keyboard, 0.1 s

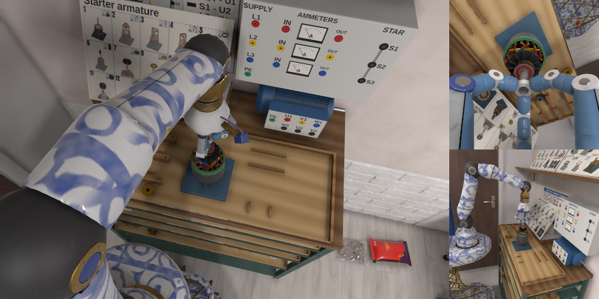R -15 580 345, 0 100 2, -95 1 -31, 16, tips 0 -16 131, 14 8 131, -14 8 132. Base. Camera 797, 4 87 48, 100 -4 0

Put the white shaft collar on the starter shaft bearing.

> f6 x15
